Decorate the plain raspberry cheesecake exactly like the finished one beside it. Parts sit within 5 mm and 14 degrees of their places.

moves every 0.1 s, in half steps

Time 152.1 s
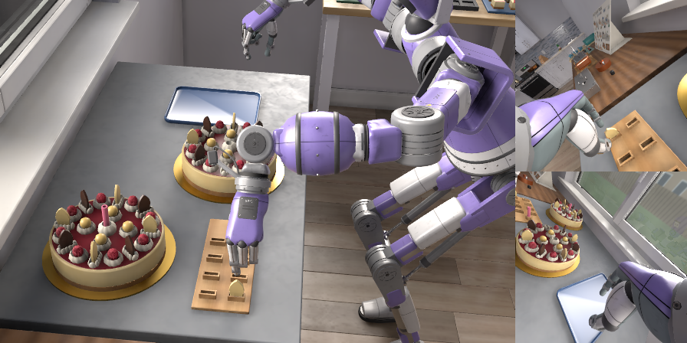C536 R506698649500600500410500456025t515519625i515575626m506543574r490540566e557664729 L499720472501600501510499600013t515473624i515433626m507457574r490459566e577663501

L497522469498492501500
L497506493
hold
hold
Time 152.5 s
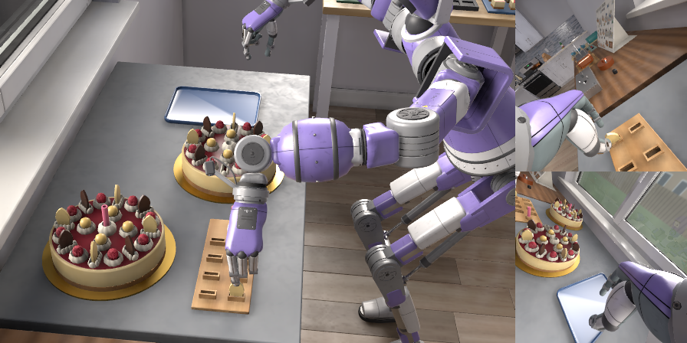C536 R506698650500600500410500456025t515519625i515575626m506543574r490540566e557664729 L498722470500600500508500600013t515473624i515433626m507457574r490459566e576665502

hold
hold
L500516500t500495500i501506500
L497530499
L497532499i501507500
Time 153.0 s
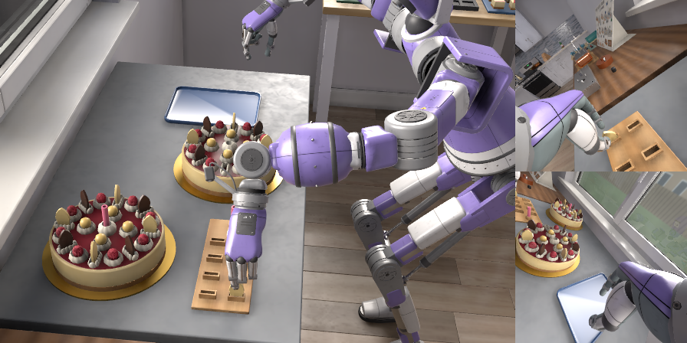C536 R506698649500600500410500456025t515519625i515575626m506543574r490540566e557664729 L498726470500600500508500600006t515469624i516438626m507457574r490459566e575666502

L500526500t500496500i500506500
L500518500t500496500i500506500
L500512500t499496500i500507500
Lt500496500i501507499
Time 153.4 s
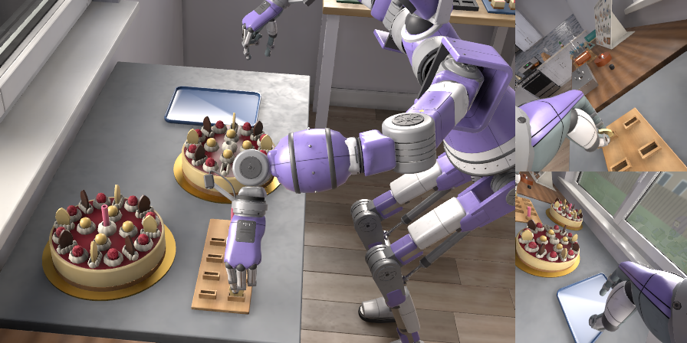C536 R506698649500600500410500456025t515519625i515575626m506543574r490540566e557664729 L498729470500600500508500600000t515465624i516445626m507457574r490459566e575668502

Lt500496500
Lt500499499
Lt500494498i501506498m500500499r500500499
Lm500500497r500500497
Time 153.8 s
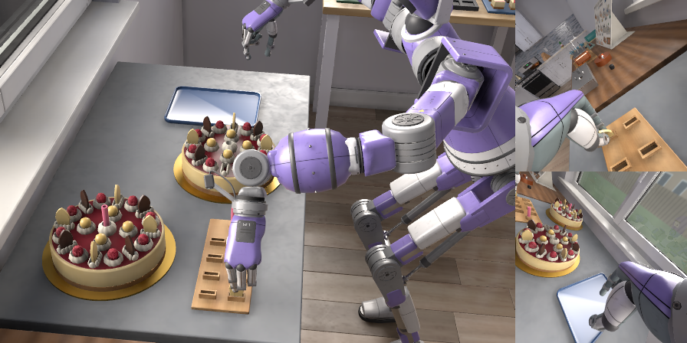C536 R506698649500600500410500456025t515519625i515575626m506543574r490540566e557664729 L498729470500600500508500600000t515464624i516447626m507457573r490459565e575668502

L500496500
L500482500i501506498m500500497r500500497
L500464504500502500500m500500497r500500497
L498450522500512500500
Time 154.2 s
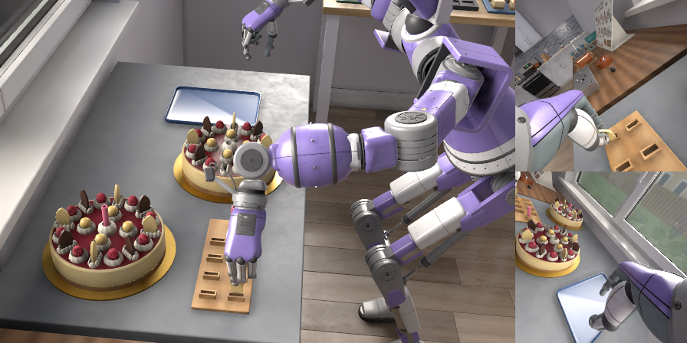C536 R506698649500600500410500456025t515519625i515575626m506543574r490540566e557664729 L498724471500600500510500600000t515463624i517447626m507457569r490459561e575667502

L495444544500524500500e521476492
L493454560500532500500e521478492
L492466569502536499500e519484493
L491476572502536499500e517492494
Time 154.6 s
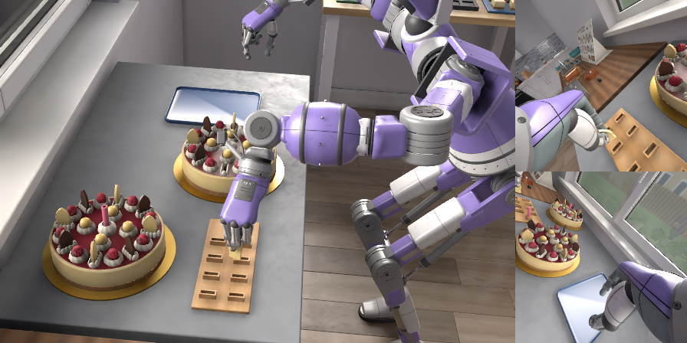C536 R506698650500600500410500456025t515519625i515575626m506543574r490540566e557664729 L496714484500600500534500594000t514463624i517447626m507457568r490459560e580662500

L492482574500536500500e513494495
L492486574500536500500e507494497
L492486574502538499500t502495498m500499499r500499499e506490500
L490488576502538499500
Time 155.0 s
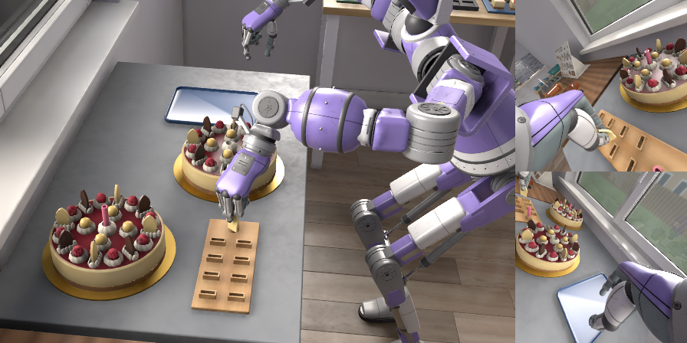C536 R506699650500600500410500456025t515519625i515575626m506543574r490540566e557664729 L495711501500600500559500581000t515463624i517447626m507456568r490459560e582660499

L490488576502536499500
L490488576502536499500
L492494574500536500500
L490494576500538500500
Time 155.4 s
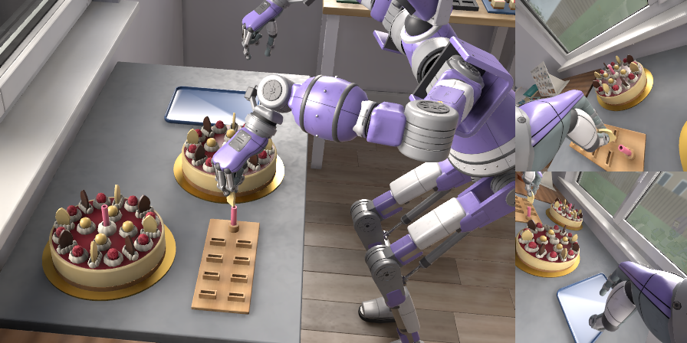C536 R506698649500600500410500456025t515519625i515575626m506543574r490540566e557665729 L492709518500600499579501561000t515463624i517447626m507456567r490458560e581660500

L492494574502536499500e489492506
L492494574502536499500e486486509
L492496574500536500500
L492498574500536500500
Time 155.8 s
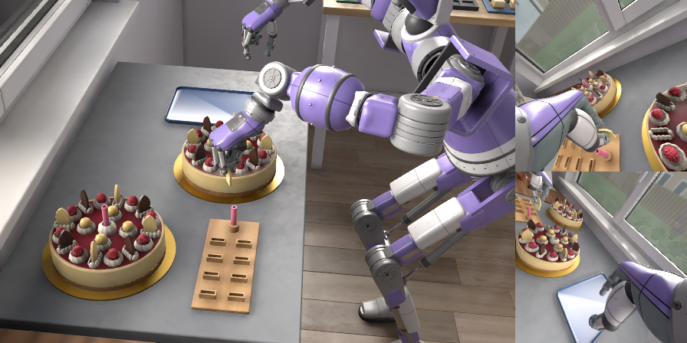C536 R506699649500600500410500456025t515519625i515575626m506543574r490540566e557664729 L491708534500600499593500537000t515463624i517447626m507456567r490458560e578658502

L491498578502538499500
L490500576502536499500
L491504572503536501500
L493508560501530502500e480496514
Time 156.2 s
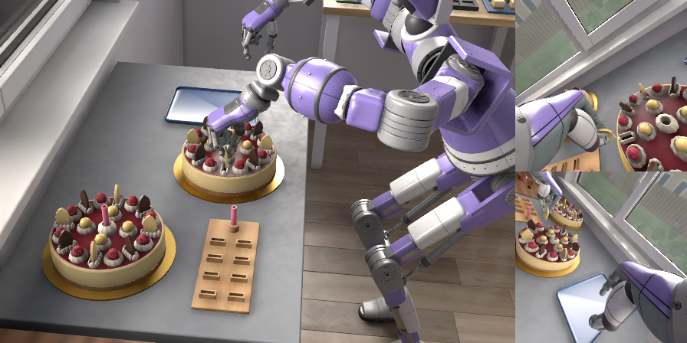C536 R506698650500600500410500456025t515519625i515575626m506543574r490540566e557664729 L489708551500600500600500510000t515463624i517447626m507456567r490458560e573658505

L495512549500524500500e482494513
L497508527502514499500
hold
hold
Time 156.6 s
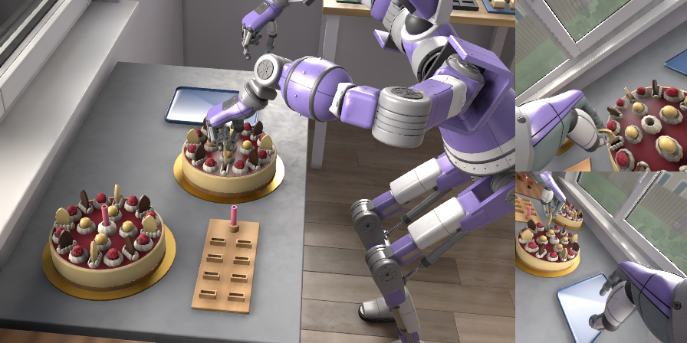C536 R506698649500600500410500456025t515519625i515575626m506543574r490540566e557664729 L488710556500600500600500501000t515463624i517447626m507456567r490458560e570657507

L500500500
hold
L499504498500504500500
L499508496500508500500
L499510498
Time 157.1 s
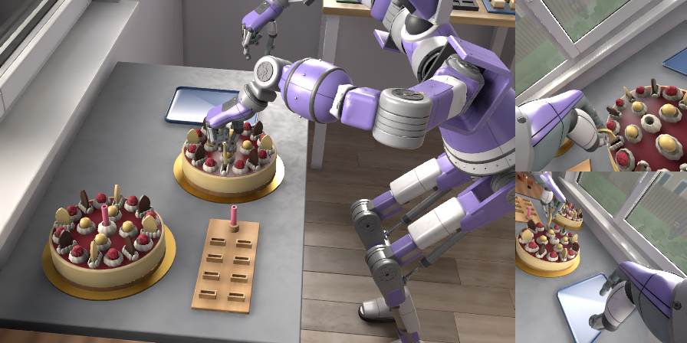C536 R506698649500600500410500456025t515519625i515575626m506543574r490540566e557664729 L488711556500600500600500498000t515463624i517447626m507456567r490458560e570658506

L500510500500502500500
L500510500
L499510498
L500512500
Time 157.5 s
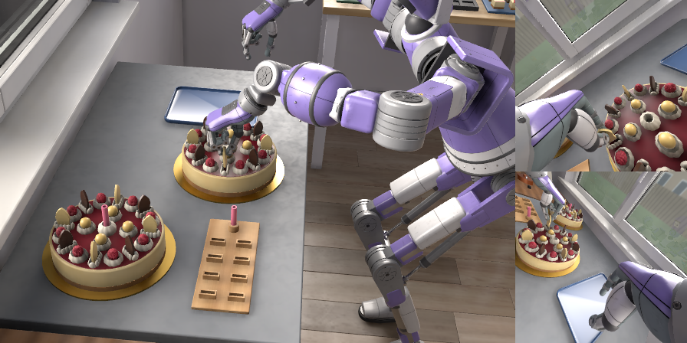C536 R506698650500600500410500456025t515519625i515575626m506543574r490540566e557664729 L488713555500600500600500497000t515463624i517447626m507456567r490458560e570659506

L500510500
L500510500
L502510499
L502510499
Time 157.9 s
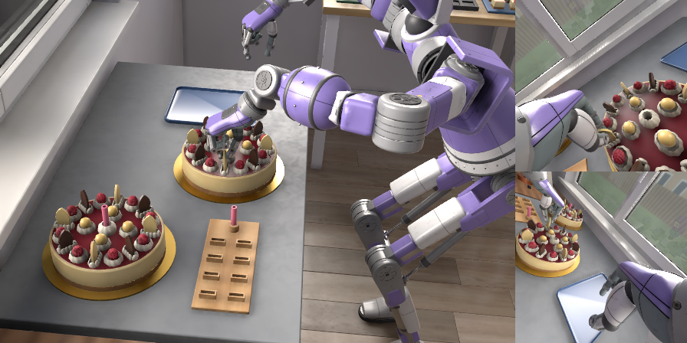C536 R506698650500600500410500456025t515519625i515575626m506543574r490540566e557664729 L488715555500600500600500497000t515463624i517447626m507456567r490458560e570660506

L500508500
L501506502
hold
hold
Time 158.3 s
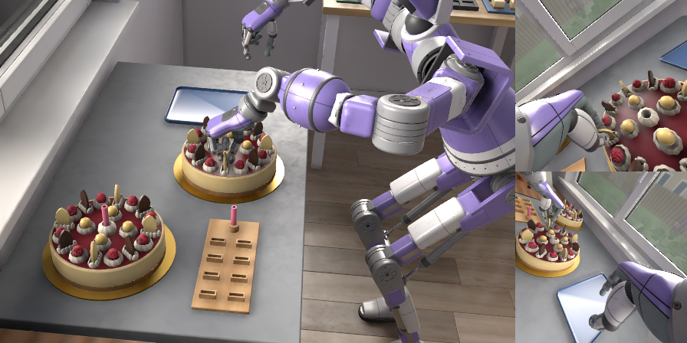C536 R506698650500600500410500456025t515519625i515575626m506543574r490540566e557664729 L488716556500600500600500497000t515463624i517447626m507456567r490458560e570660506

hold
Lt500498500i500503499
L500502500t499500500i500501500
Lt500501500i500499500
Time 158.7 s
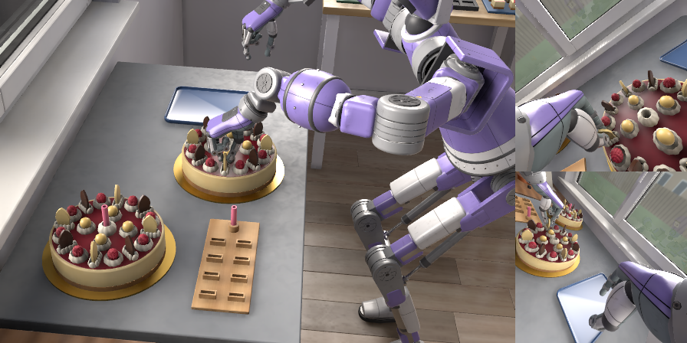C536 R506698649500600500410500456025t515519625i515575626m506543574r490540566e557664729 L488717556500600500600500497000t515464624i516447626m507456567r490458560e570661506

Lt500501500i500498500
Lt501502500i500497500
L500496500t501503500i500497500
L499474498t500509500i499489500m500500503r500501502
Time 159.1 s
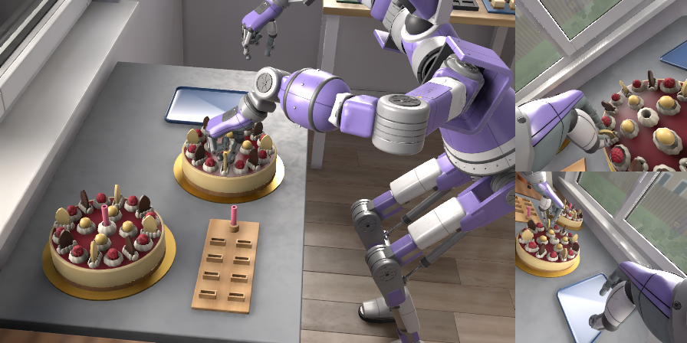C536 R506698649500600500410500456025t515519625i515575626m506543574r490540566e557664729 L488716556500600500600500497003t515467624i516444626m507456567r490459560e570660506

L500454489t500512500i499486499m500501505r500501504
L503466456t500509500r500501505
L502488420500502500500t500503500i499494500m499501503e538502477
L502506403500504500500m499500502r500500502
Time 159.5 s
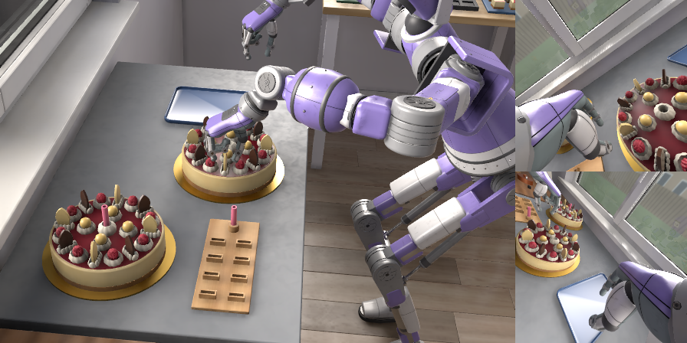C536 R506699649500600500410500456025t515519625i515575626m506543574r490540566e557664729 L488710543500600500600500496018t515477624i515430625m506457573r490460565e575659503

L503516401r500500501
L503524407500502500500r500500501
L502528409500502500500
L502532426
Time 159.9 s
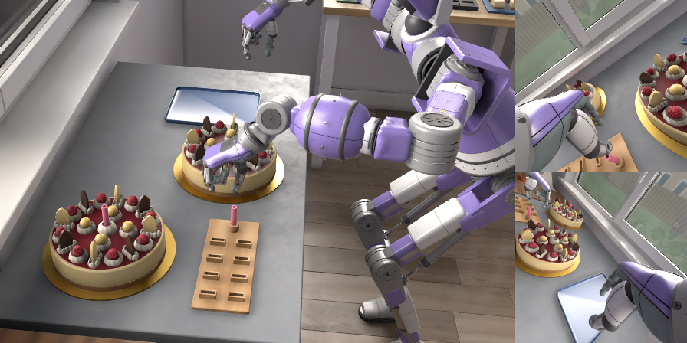C536 R506698649500600500410500456025t515519625i515575626m506543574r490540566e557664729 L489715523500600500600500494018t515476624i515430626m506457574r490460566e584665498

L502530448498502501500e515506494
L502518471m500500501e507498497
Le504500499
L500502500
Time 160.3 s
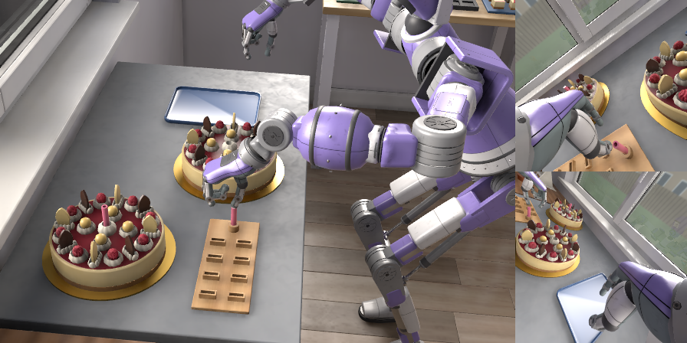C536 R506698650500600500410500456025t515519625i515575626m506543574r490540566e557664729 L489719518500600500600500493018t515476624i515430626m506457574r490460566e586666497

hold
hold
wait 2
L501498502
hold
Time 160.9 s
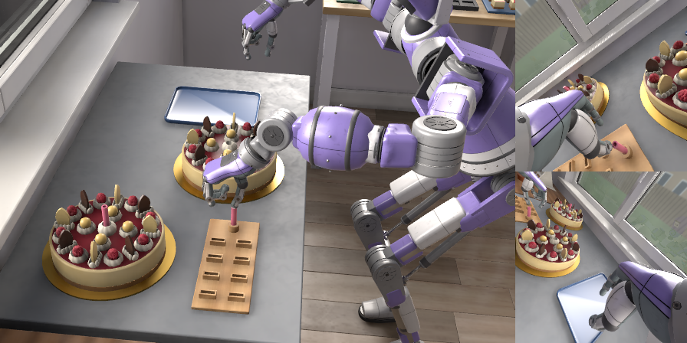C536 R506698649500600500410500456025t515519625i515575626m506543574r490540566e557664729 L489719518500600500600500494018t515476624i515430626m506457574r490460566e586666497

hold
hold
L503494501502492499500
L505486502500484500500
L510488505500478500500
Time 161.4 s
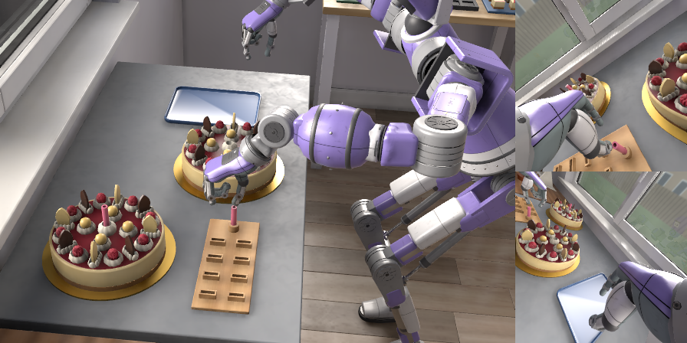C536 R506698649500600500410500456025t515519625i515575626m506543574r490540566e557664729 L490717518500600500600500499018t515476624i515430626m506457574r490460566e586665497

L515496507500474500500
L518504508500472500500
L518508508500472500500
L515510505500476500500
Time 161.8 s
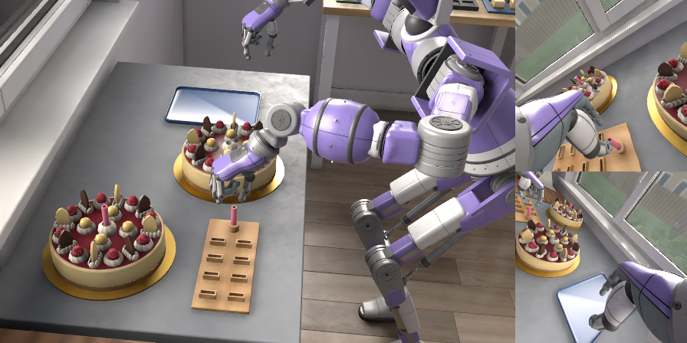C536 R506698649500600500410500456025t515519625i515575626m506543574r490540566e557664729 L494717520500600500598500520018t515476624i515430626m506457574r490460566e588665496

L510510505499482498500
L505506502499490498500
hold
hold
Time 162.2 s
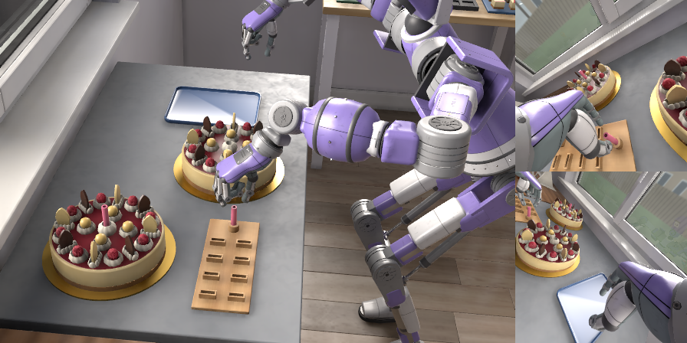C536 R506698650500600500410500456025t515519625i515575626m506543574r490540566e557664729 L495719520500600500596500529018t515476624i515430626m506457574r490460566e588666496

L502514499t500498500i500504500
L501528497t500496500i500506500
L499532498t500496500i500506500
L499526498t499496500i500506500
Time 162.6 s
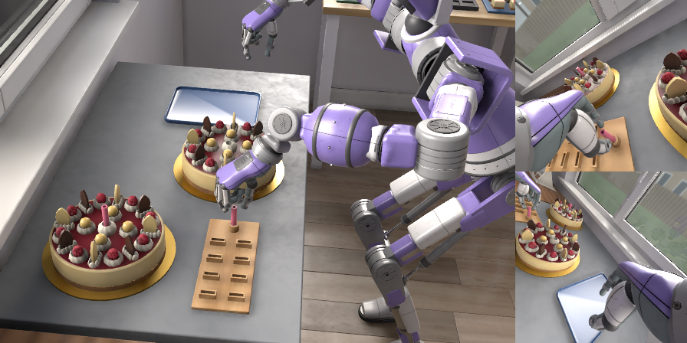C536 R506698649500600500410500456025t515519625i515575626m506543574r490540566e557664729 L495723520501600500596500528012t515473624i515435626m506457574r490460566e587667496

L500518500t500497500i501506500
L502510499t500497500i501507499
L500504500t500496500i501507499
Lt500496500i500505500
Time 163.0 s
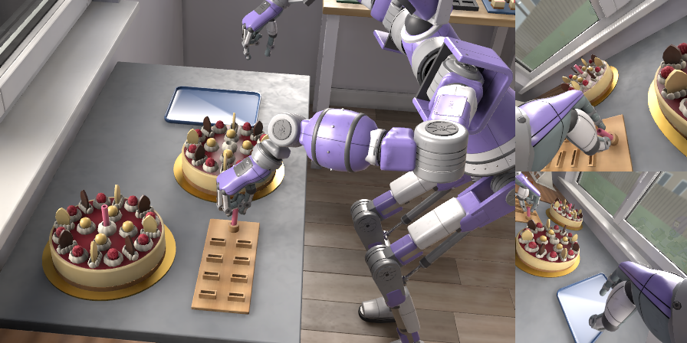C536 R506698649500600500410500456025t515519625i515575626m506543574r490540566e557664729 L495726520500600500596500528004t515469624i516443625m506457574r490460566e587668496

Lt500496500i500504500
Lt500498499i500501499
Lt500497499i500503498m500500497r500500498
L500498500t500495499i501505499r500500497
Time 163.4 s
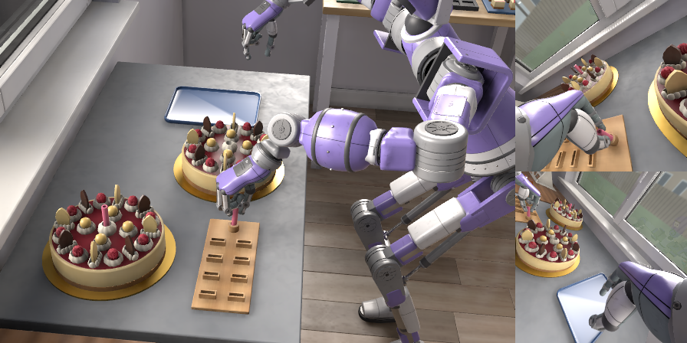C536 R506698649500600500410500456025t515519625i515575626m506543574r490540566e557664729 L495726520500600500596500528003t515468624i516444625m506457574r490460565e587668496

L500484500i501505499m500500497r500500497
L501466502m500500497r500500497e503486501
L500442511r500499498e503478501
L498422524m500500498e492470507
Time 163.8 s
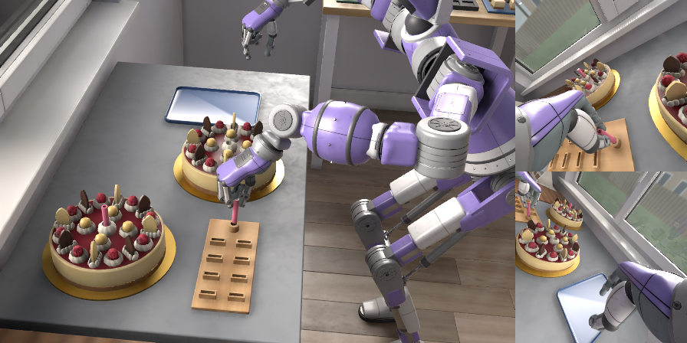C536 R506698649500600500410500456025t515519625i515575626m506543574r490540566e557664729 L495719521500600500596500528002t515468624i516445625m506456570r490459561e587665496

L496422546
L494432569
L491444585
R500500500 L492458591
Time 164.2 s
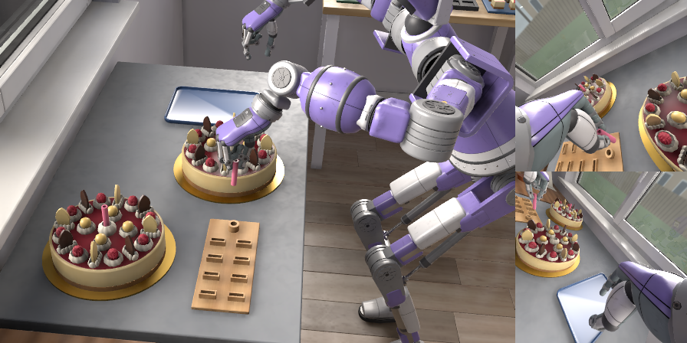C536 R506698649500600500410500456025t515519625i515575626m506543574r490540566e557664729 L494704535500600500596500528002t515468624i516445625m506456569r490459561e581658500

L492470593e453466533
L492476597e449462541
L493484599e447466546
L492494597
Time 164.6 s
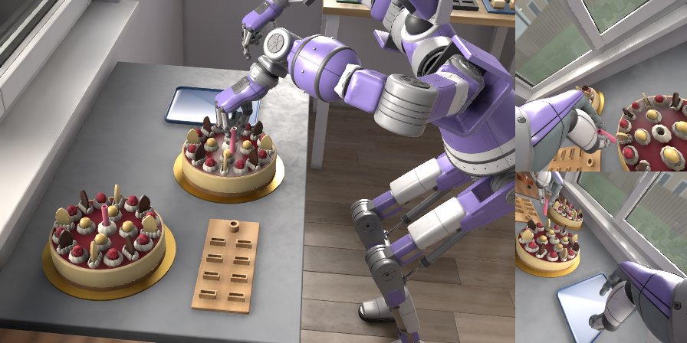C536 R506698649500600500410500456025t515519625i515575626m506543574r490540566e557664729 L492698556501600500596500528002t515468624i516445625m506456569r490459561e570651509

L490506598
L492518593
L495530570
L497540544e472506528
